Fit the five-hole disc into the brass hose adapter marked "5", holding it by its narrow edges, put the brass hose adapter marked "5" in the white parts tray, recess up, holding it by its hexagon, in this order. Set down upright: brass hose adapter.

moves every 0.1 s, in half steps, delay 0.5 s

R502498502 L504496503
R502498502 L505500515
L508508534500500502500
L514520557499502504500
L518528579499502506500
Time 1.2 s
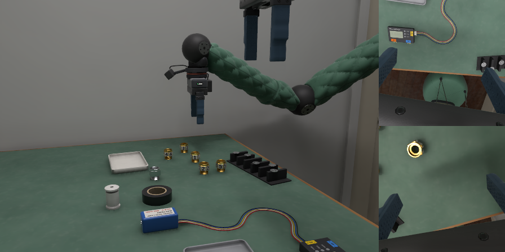C513 R505551500500600500487500599110e608543557 L528503381500600500487500599110e633464310

L522532591499502506500e470522533
L522532589499502504500e467518537
L524532594499504504500
L524534594499504504500
L522532591501502506500
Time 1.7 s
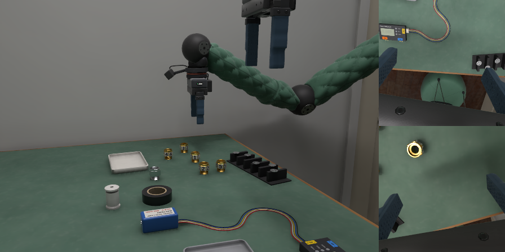C513 R505551500500600500487500599110e608543557 L531508392497600500488500599110e630467313

L522534589501502506500
L524534590499504504500e464526550
L522532591499502504500e461520556
L522532591501502506500e463522556
L524534590501502506500e465526557
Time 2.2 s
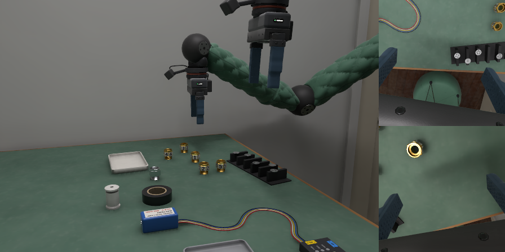C513 R505551501500600500487500599110e608543557 L536518417493600499490500600110e623472322

L522534589501502506500
L522534589499504506500
L521530583
L521526575501502504500
L517520554501502504500
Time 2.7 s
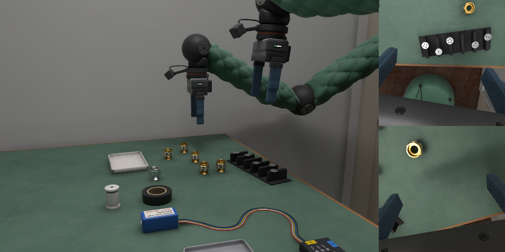C513 R505551501500600500487500599110e608543557 L542528443488599499493500600110e614476335

L512512537e486510532
L507504520
hold
hold
hold
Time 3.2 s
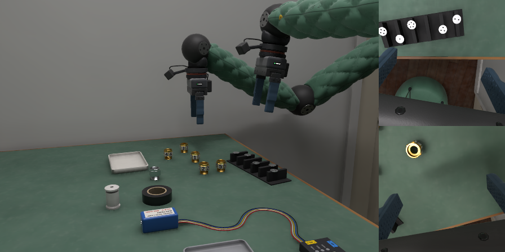C513 R505551501500600500487500599110e608543557 L547537464484599499495500600110e608483349

hold
hold
L505494497
hold
hold
hold
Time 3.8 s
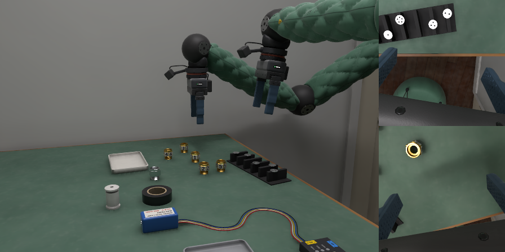C513 R505551501500600500487500599110e608543557 L548538467484599499495500600110e607482351

L499512486500492498484
L495528473501484494460
L491546460504476491460
L487558449504470487460
L486562445503468486460
L485558447503468486460e514536490
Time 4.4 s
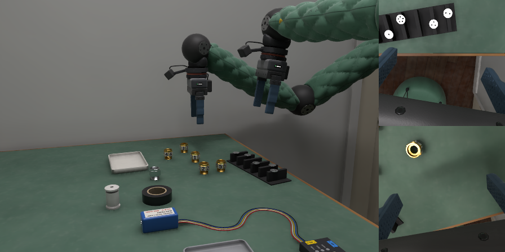C513 R505551501500600500487500599110e608543557 L548539465484599499493500600110e607483350

L487550451504476491478
L486542453503484494500
L487530459
L493518472
L497506485
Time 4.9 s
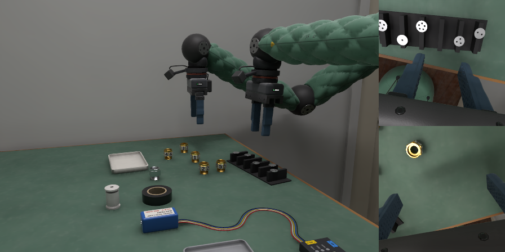C513 R505551501500600500487500599110e608543557 L544554452497600499466500594026e612492345

hold
hold
hold
hold
hold
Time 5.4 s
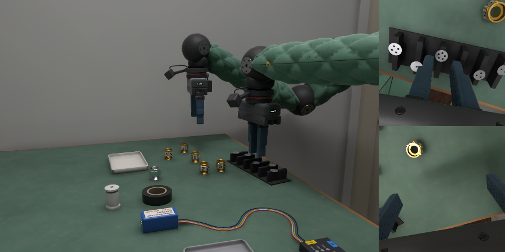C513 R505551501500600500487500599110e608543557 L540562443500600500459500591023e615496341

hold
L502498502
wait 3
L502510498
L502524498
L502526498
L502516500
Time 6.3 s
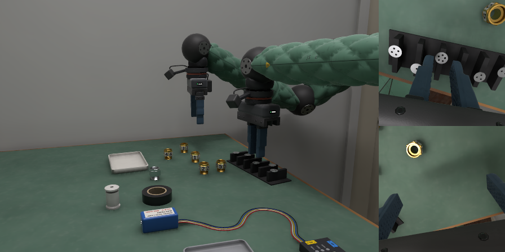C513 R505551501500600500487500599110e608543557 L540562444499600500459500591023e615496341

L502508500
hold
hold
L502496498500500500497
hold
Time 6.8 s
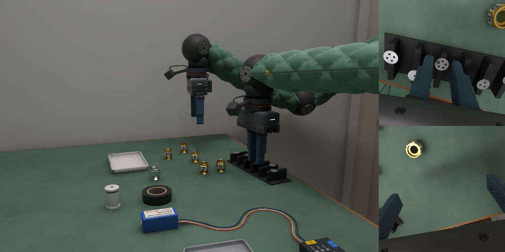C513 R505551501500600500487500599110e608543557 L540568444500600500459500591023e615499342

hold
hold
L502498498500500500497
hold
L502498500500500500497
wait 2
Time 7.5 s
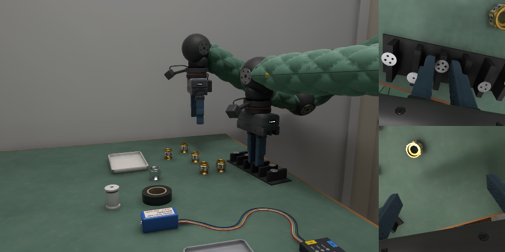C513 R505551501500600500487500599110e608543557 L540568443500600500459500591020e615499342

hold
L502476498e492490509
L500456500e488478508
L489448502500508500500
L479456504500518500500
L470468507500528500500
L466484508500532500500
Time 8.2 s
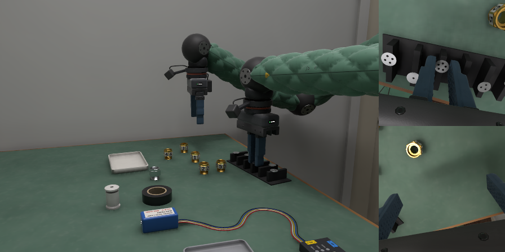C513 R505551501500600500487500599110e608543557 L540567443500600500459500591017e615498342

L462490509500534500500
L462494507500534500500
L462494507500534500500
L462492507500534502500
L466492508500530502500
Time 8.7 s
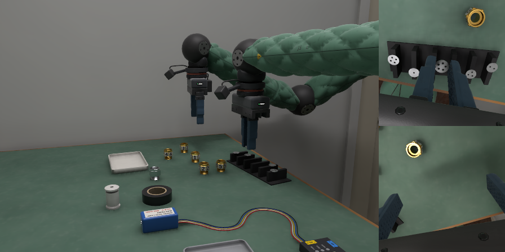C513 R505551501500600500487500599110e608543557 L533557445500600500477500597017e611492345

L473494505500524500500e483494536
L481494505500518500500
L489494502500512502500
L496496499
hold
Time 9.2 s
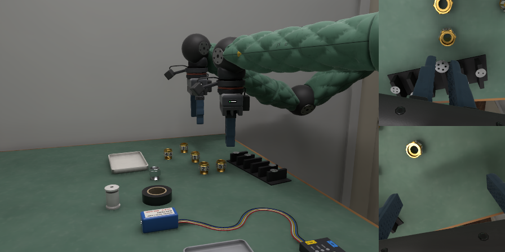C513 R505551501500600500487500599110e608543557 L522556448500600500509500600017e607490353

hold
hold
hold
hold
L503498496
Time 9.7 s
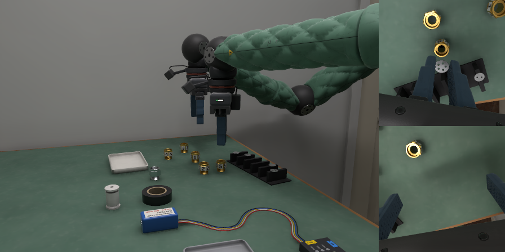C513 R505551501500600500487500599110e608543557 L519556448500600500518500598017e606488356

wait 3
L502518498
L500538498500498500500
L500542500
L502530500502498500500
L502524498
L502514498
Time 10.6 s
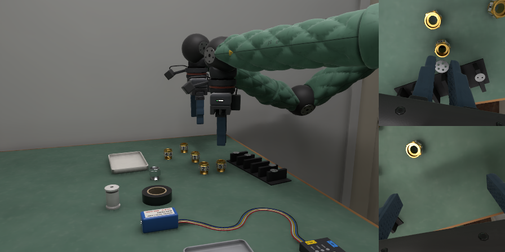C513 R505551501500600500487500599110e608543557 L519558448500600500518500598017e606489356

L502504498
L502498498
hold
hold
hold
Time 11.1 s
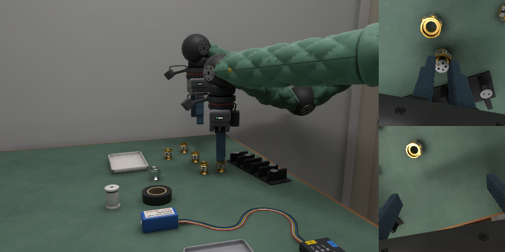C513 R505551501500600500487500599110e608543557 L519567448500600500517500599017e607495357

L502498500
hold
hold
hold
L504496499500500500514
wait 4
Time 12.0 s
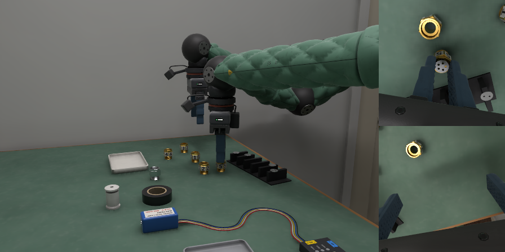C513 R505551501500600500487500599110e608543557 L519567448500600500517500599017e607495357

hold
L500502498502500513500e502504498
L498508498504500525500
L500508498504500531500
L500508500506500532500
L500508498506500534500
L500508498506500532500
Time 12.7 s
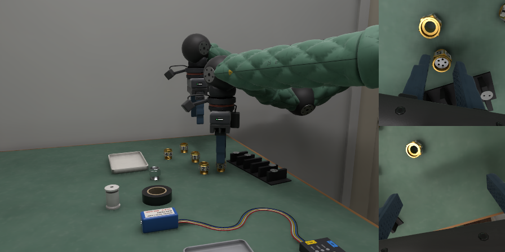C513 R505551501500600500487500599110e608543557 L519568448496600501517500599031e607494356

L502506500505500527500
L502504500504500523500e510516492
L502502500501500514500
hold
hold
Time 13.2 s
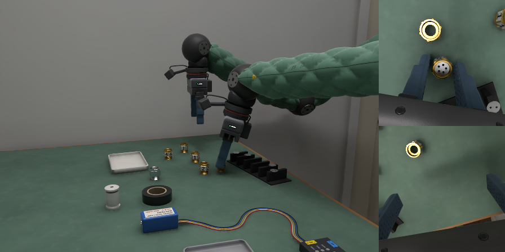C513 R505551501500600500487500599110e608543557 L518571448467594506517500599031e613498346

L502496498502500500497
hold
L502496498500500500497
hold
L502498500500500500497
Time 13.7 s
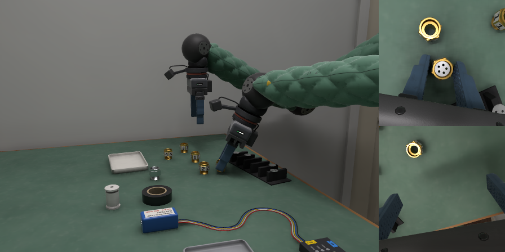C513 R505551501500600500487500599110e608543557 L518572448457590507517500599031e615499343

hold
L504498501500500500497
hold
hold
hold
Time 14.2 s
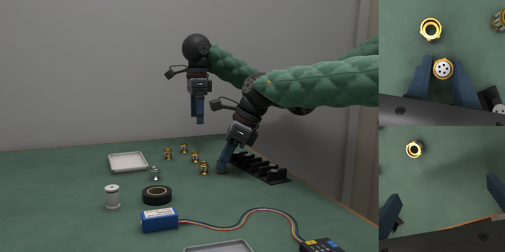C513 R505551501500600500487500599110e608543557 L518572448456590507516500599024e615500343

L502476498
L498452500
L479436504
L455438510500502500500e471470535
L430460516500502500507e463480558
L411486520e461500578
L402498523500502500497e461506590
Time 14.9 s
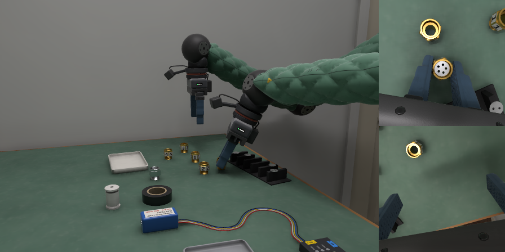C513 R505551501500600500487500599110e608543557 L518568448456590507516500599024e615499342

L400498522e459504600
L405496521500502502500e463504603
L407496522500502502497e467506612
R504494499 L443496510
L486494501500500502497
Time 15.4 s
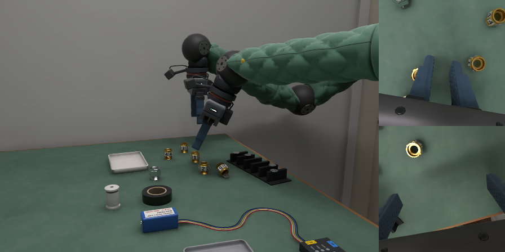C513 R505551501500600500487500599110e608542557 L497559453458590508518500598022e606492356

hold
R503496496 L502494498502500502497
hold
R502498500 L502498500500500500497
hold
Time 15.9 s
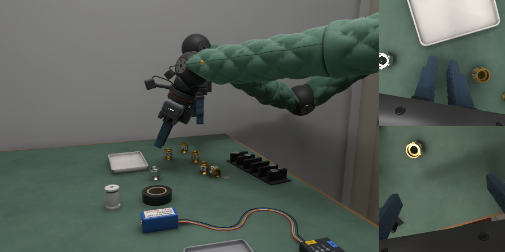C513 R505551501500600500487500599110e608543557 L478559458458590508519500598012e600491373

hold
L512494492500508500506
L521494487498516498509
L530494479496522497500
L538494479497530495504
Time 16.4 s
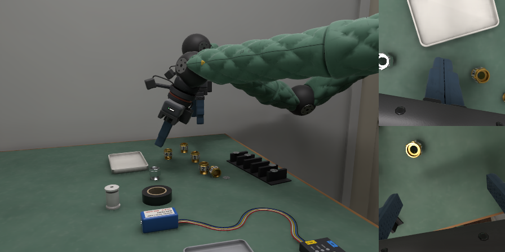C513 R505551501500600500487500599110e608543557 L478559458457590508519500598000e600492373

L539494477497534495500
L541494475497534495505
L541494475497532495500e508502477
L541494475497534495505
L541492475497534495500
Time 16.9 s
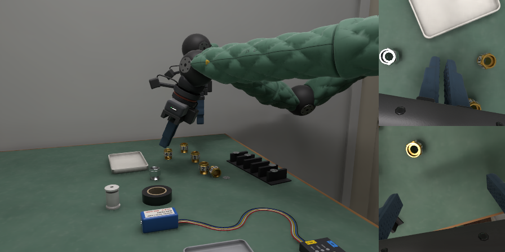C513 R505551501500600500487500599110e608543557 L483558455460591512532502595012e602492368

L541492475497534495505
L542492473495534495500
L540494473495534495505
L541494475497534495500
L542494473497534493505e506500487
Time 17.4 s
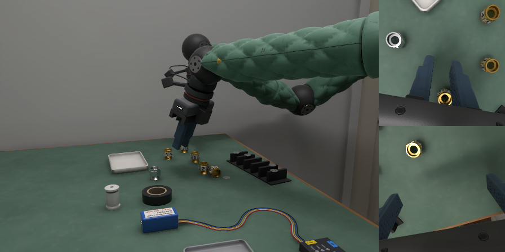C513 R505551501500600500487500599110e608543557 L495557448470593521564503577022e607491353

L539494475495532493500
L539492475495532495505
L538494479497530495500
L532494479497526495500
L523496484498518498500
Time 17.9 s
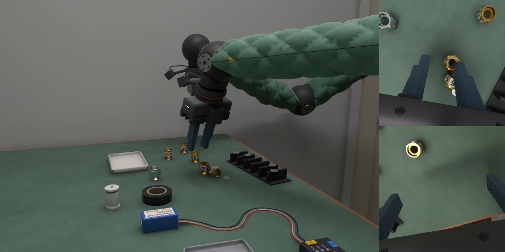C513 R505551501500600500487500599110e608543557 L505556440482595525585502552037e612490344

L516496491498512500500
hold
hold
L502496500
hold
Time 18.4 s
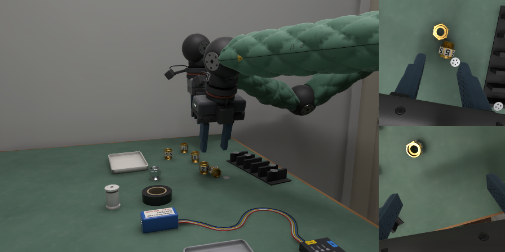C513 R505551501500600500487500599110e608543557 L514556435492596525596500529042e615489338

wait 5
L504502501508500501497
L504508499517498505497
L505514495527498509500
L507516495533498510500e533554477
L509520496537496511500e537560476
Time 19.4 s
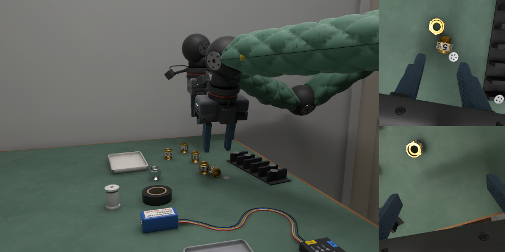C513 R505551501500600500487500599110e608543557 L515556434493597525596500527042e615489338

L507518495537496511500
L507516497533498510500
L504514501531498510500
L502512502523498508500
R502498502 L501514506513498504500
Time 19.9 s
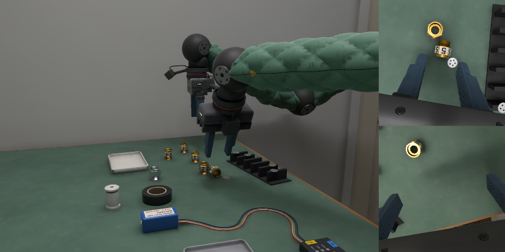C513 R505551501500600500487500599110e608543557 L515559434487590542596500528039e621497331

L499514514
L498518520502500500500
L496518522
L494520519
R504496501 L496518520
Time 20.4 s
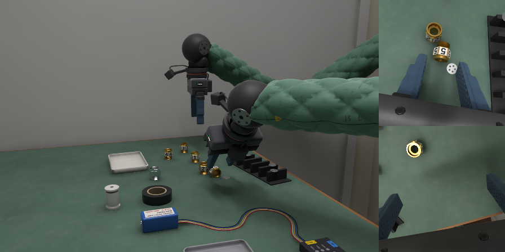C513 R505551501500600500487500599110e608543557 L516564433479572566595500531039e633512325

L499514518
R502496500 L498506510
hold
L502496500
L504496501500500502497
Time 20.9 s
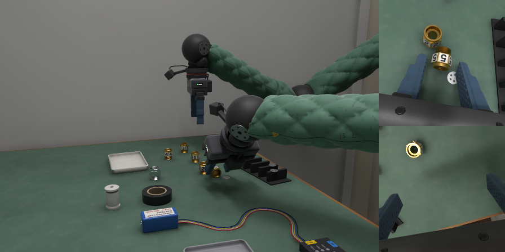C513 R505551501500600500487500599110e608543557 L515570438479571567595500531039e631516330

hold
L502498500500500500500
L500496498500500500497
L502496500e489500514
L502496500500500500497
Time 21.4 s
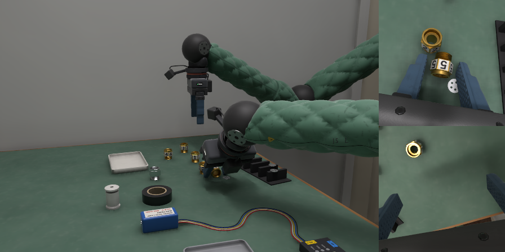C513 R505551501500600500487500599110e608543557 L514572440478571567595500531039e630517331

hold
L504498501500500500497
hold
L502496500500500500497
hold
